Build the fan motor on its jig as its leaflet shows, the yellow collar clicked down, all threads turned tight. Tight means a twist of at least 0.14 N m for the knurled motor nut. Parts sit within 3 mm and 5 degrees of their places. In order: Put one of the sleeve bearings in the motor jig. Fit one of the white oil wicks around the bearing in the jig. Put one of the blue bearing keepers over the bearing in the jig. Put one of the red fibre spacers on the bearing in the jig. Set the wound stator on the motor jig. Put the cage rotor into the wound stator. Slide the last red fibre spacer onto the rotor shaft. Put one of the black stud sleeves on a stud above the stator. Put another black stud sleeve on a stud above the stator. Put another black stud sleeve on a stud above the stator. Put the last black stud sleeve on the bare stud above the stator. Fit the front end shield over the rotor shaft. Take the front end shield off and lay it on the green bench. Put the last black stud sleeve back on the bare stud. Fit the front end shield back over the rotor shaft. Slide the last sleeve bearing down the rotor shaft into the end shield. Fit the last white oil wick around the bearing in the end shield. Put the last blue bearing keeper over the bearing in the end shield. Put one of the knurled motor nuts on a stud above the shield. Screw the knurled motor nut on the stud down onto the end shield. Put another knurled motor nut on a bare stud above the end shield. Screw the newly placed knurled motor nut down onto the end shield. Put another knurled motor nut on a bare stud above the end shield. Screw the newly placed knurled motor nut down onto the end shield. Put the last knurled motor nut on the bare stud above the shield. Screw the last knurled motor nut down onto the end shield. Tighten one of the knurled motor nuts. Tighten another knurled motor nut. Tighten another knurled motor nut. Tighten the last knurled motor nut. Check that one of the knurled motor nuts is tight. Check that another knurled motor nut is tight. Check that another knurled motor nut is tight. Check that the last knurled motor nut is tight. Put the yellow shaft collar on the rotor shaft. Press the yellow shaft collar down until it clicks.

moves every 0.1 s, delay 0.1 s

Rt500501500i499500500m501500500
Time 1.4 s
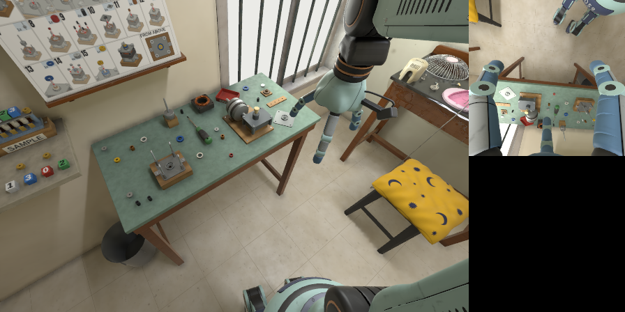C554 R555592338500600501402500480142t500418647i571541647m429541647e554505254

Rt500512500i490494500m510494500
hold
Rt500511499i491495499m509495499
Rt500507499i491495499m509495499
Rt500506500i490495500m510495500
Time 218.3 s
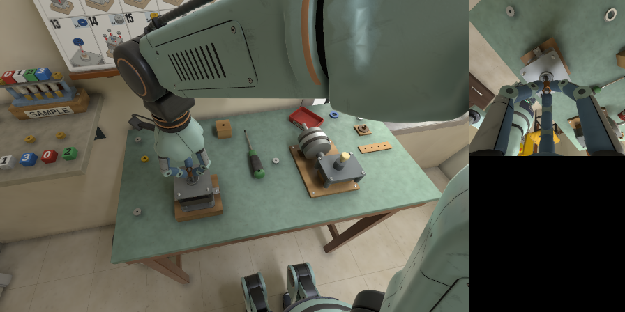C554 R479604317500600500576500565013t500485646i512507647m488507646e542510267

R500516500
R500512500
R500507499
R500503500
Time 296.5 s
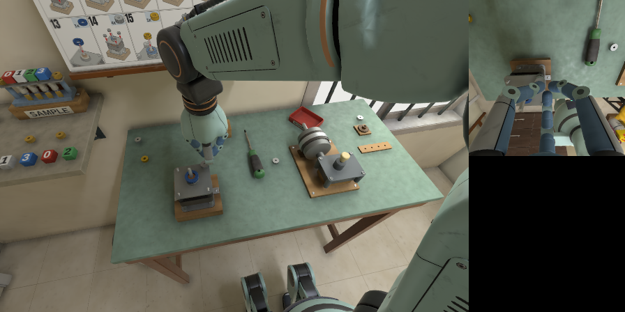C554 R493602330500600500597500476019t500481647i515508646m486509646e546510267

R537508516500456500500
R538512516500455500500
R538515516500455500500
R538517516500454500500
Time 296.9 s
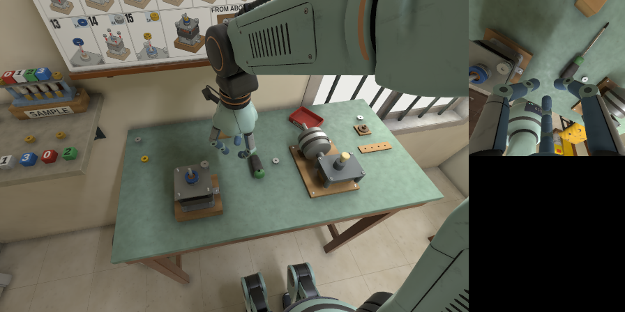C554 R509607336499600500592501540029t500478647i519511647m481511646e548509267

R538518516500454500500
R537520516500454499500
R537522516500454499500
R537526516500455500500
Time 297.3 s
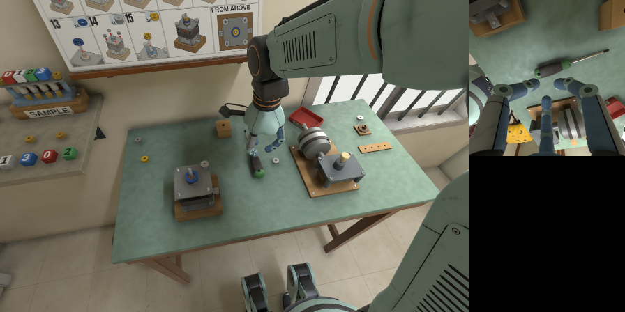C554 R525616344500600499546501589029t500478647i519511647m480511646e549511272

R534529514501460500500
R528531511501467500500
R516528506500480500500
R506522503500492499500
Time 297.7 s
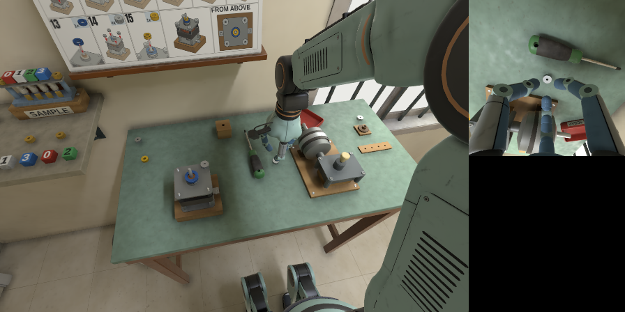C554 R537628348499600500500500600029t500478647i519511647m480511646e550514280

R501512501
hold
hold
R500500500
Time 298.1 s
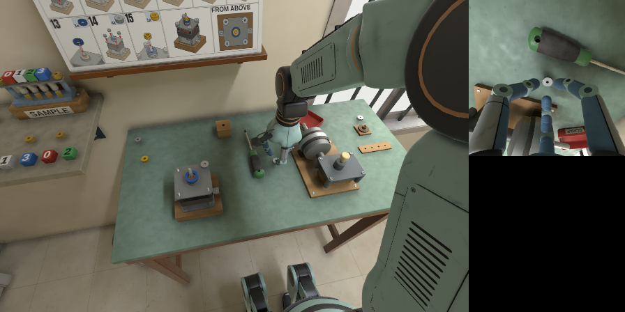C554 R537631349500600500499500600029t500478647i519511647m480511646e549515282

R500501500
R500507500
R500512500
R500514500
R500513500
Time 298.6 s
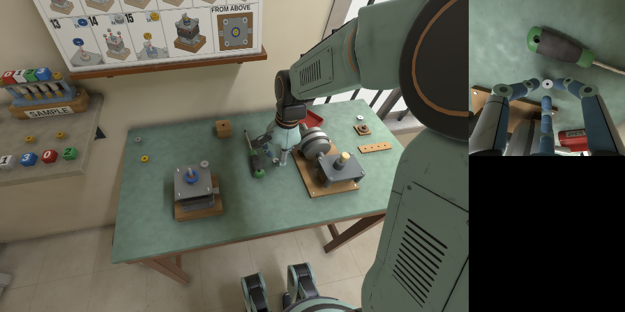C554 R537635349500600500499500600029t500478647i519511647m480511646e549516284

R500510500
R500506500
R500503500
hold
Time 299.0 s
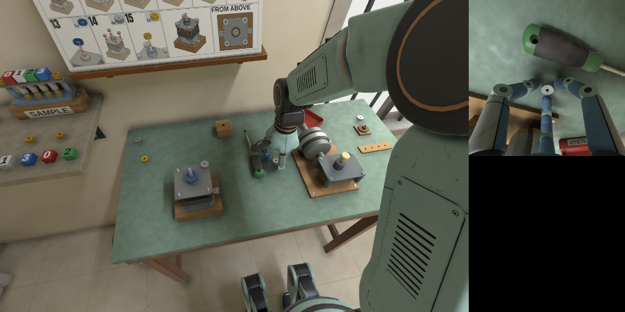C554 R537638349500600500499500600029t500478647i519511646m480511646e549517286

Rt500505500i496498500m504498500
hold
Rt500505500m504498500
Rt500505500i496498500m504498500
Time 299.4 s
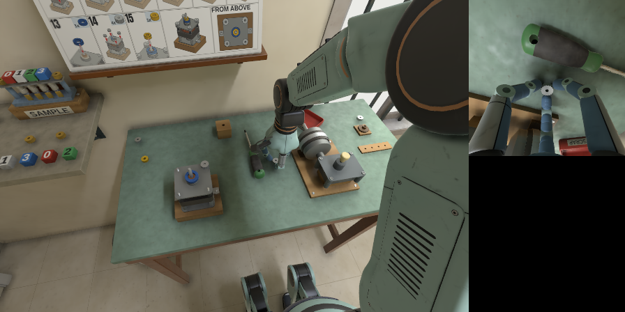C554 R537638349500600500499500600021t500482647i516509646m484509646e549517286

Rt500505500i496498500m504498500
Rt500505500i496497500m504498500
R500502500t500502498i497498498m503498498
Rt500502498
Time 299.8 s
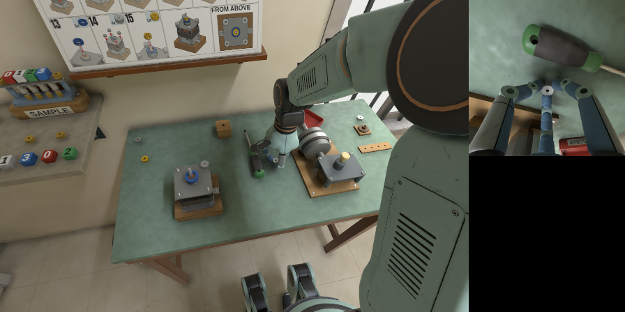C554 R537638349500600500499500600017t500485647i515509647m485508647e549517286

R500502500
R500498500m502499499
R500494500
R500487500
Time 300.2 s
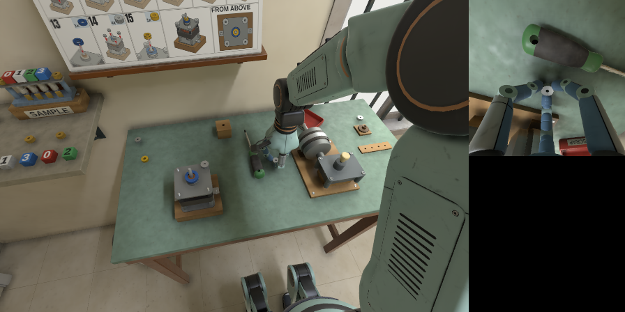C554 R537637349500600500499500600017t500484646i515509646m485508646e549517285

R500483500i498498499m503499499
R500488500
hold
hold
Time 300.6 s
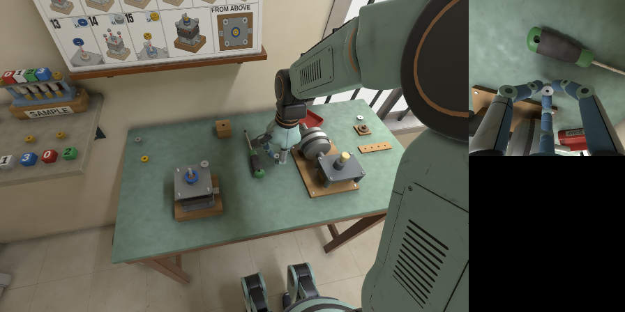C554 R537633349500600500499500600018t500484646i515509646m485508646e549515282

hold
R498490498500498500500
R494479496500495500500
R485468490500487500500
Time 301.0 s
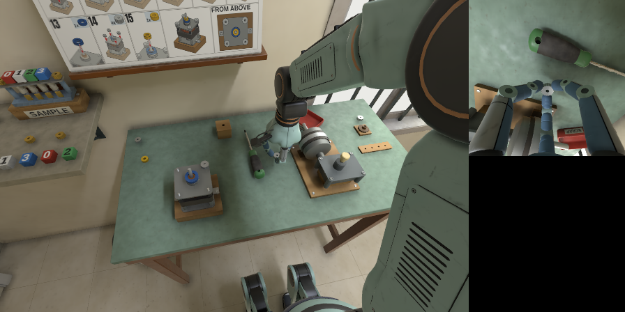C554 R536628348500600500495500600018t500484646i515509646m485508646e549514279

R475463484500478500500
R466461478500471500500
R460463474500465501500
R457467472499462501500
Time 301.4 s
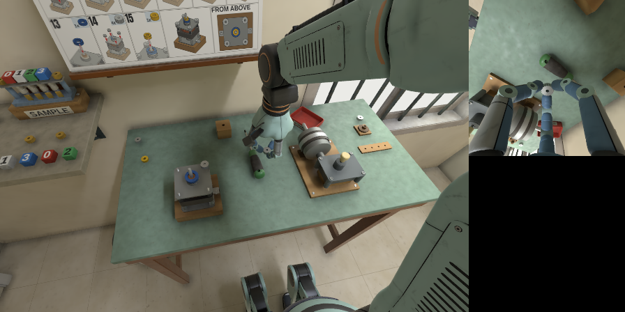C554 R522612339500600501456499590017t500484646i515509646m485508646e550509267

R455469471499460500500
R454473470499458500500
R453477469499457500500
R451481469499456501500
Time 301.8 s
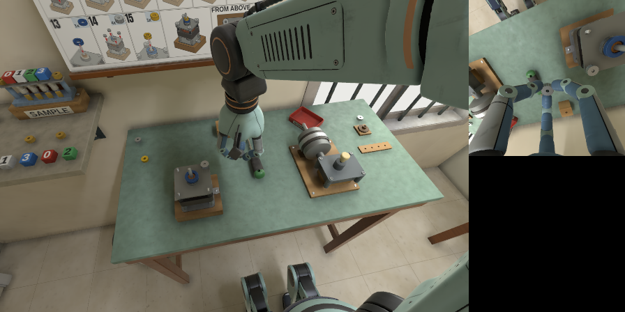C554 R503600326501600501412500547017t500484646i515509646m485509646e551507260

R450485469499456501500
R449491468499455500500i497499499m502498499
R450498468499457500500
R458509474499465501500
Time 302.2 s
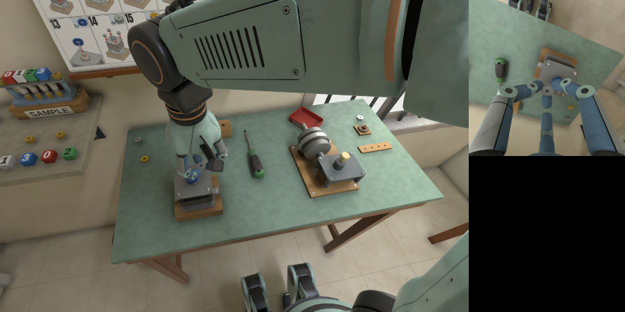C554 R481596312501600501401501484018t500484646i515509646m485508646e548508262

R469517481499474501500
R483521489499485501500
R492520495499494501500
R498512499
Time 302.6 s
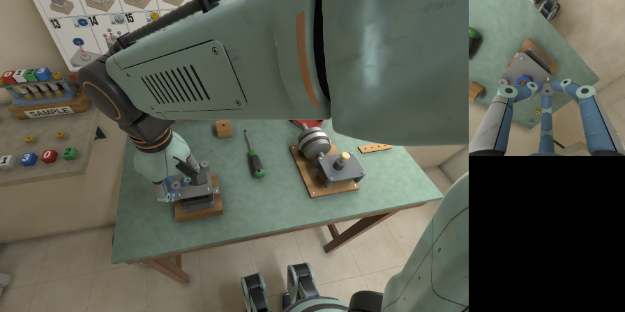C554 R473603307500600500409500459018t500484646i515509646m485508646e542509265

R500505500500500500500
hold
hold
R500503501
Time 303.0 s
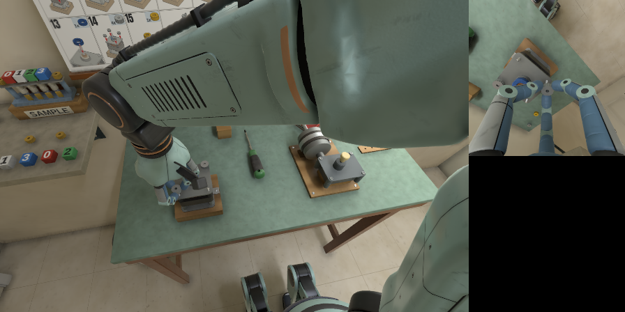C554 R472605306500600500409500459018t500484646i515509646m485508646e542509265

R500507502
R500508501m503499499
R501506500
R501505500
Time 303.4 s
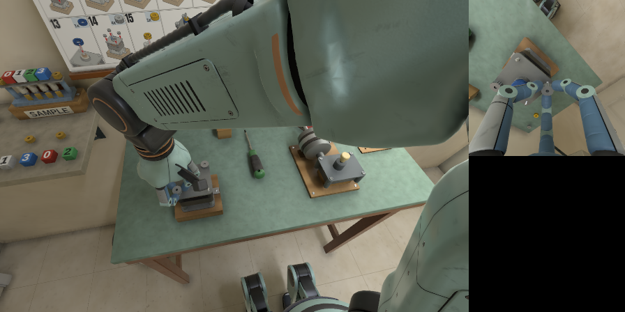C554 R473607307500600500409500459018t500484646i515509646m485508646e541510266

R500505500500501500500
R500505500500505500500
R500504500500511500500
R500503500500526500500
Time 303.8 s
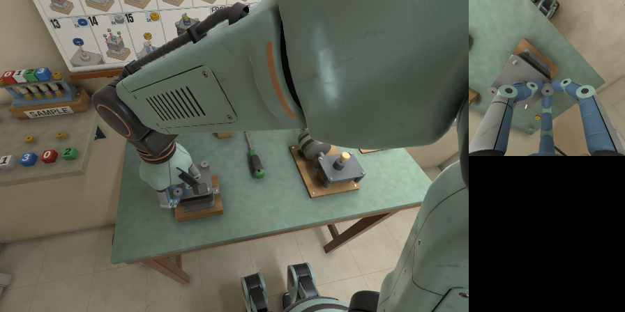C554 R473610307500600500406500467018t500485646i515509646m485508646e540510266

R500502500500540500500i498498499
R501502500500547500500
R501501500500547500500m502498499
R500501500500538500500
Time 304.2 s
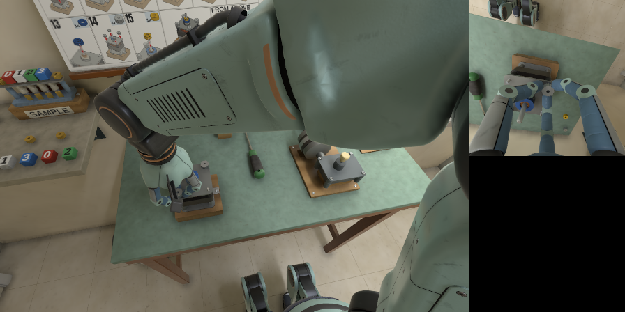C554 R473610307500600500405500531018t500485646i516508646m486509646e540510266

R500501500500525500500i496500499
R500500500500512500500t500501500i495500499
R500500500
hold
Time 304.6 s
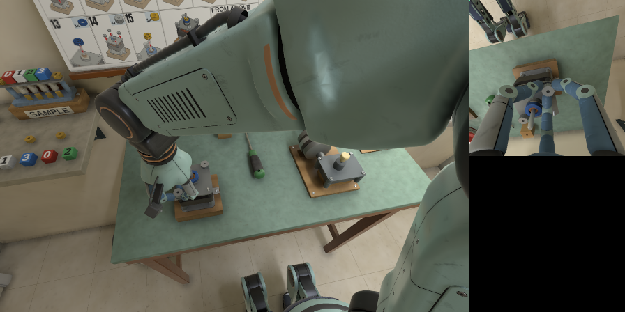C554 R473610307500600500414500551017t500485646i516509647m486509646e540510266

R500500500500500500500
hold
Ri497500499
Rt500501500i499500500m500499500
R500499500t500499500i501501500m499501500
R500494500t500496500i503502500m497502500
R500490500
R500489500t500497500m499501500
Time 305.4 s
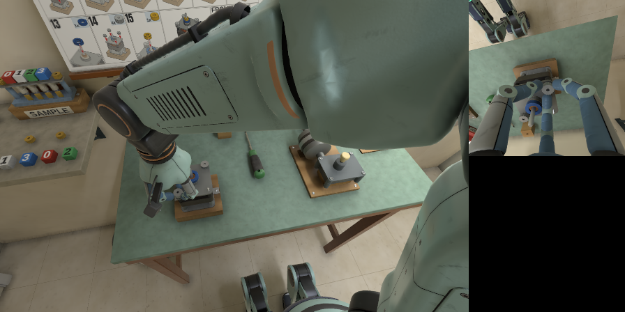C554 R473608307500600500414500551023t500482647i518510647m484510646e541510266

R499491500t500505500i495497500m504497500
Rt500505500i495497500m504497500
Rt500505500i495497500m504497500
Rt500505500i495497500m504497500
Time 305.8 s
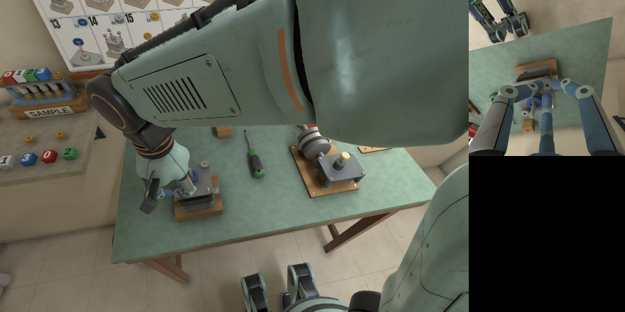C554 R472606307500600500414500551015t500486647i514508647m487508647e541510265

Rt500505500i495497500m504498500
Rt500505500i495497500m504498500
Rt500505500i494497499m505498500
Rt500505500i495497499m504497500
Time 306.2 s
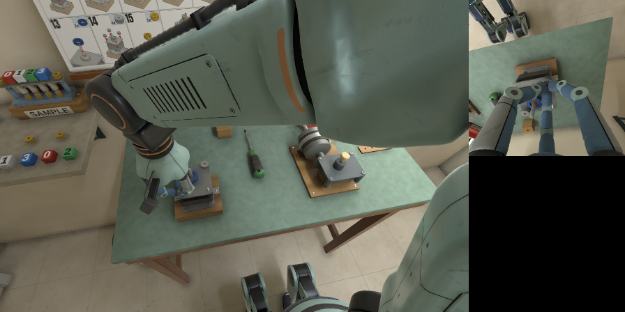C554 R472606307500600500414500551003t500492647i508505647m491505647e541510265

Rt500504500i495497500m505497500
Rt500502499i498499499m502499499
Rt500505497i494496496m506496496
Rt500506497i493496496m506496496
hold
Ri494496497
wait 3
R500503500
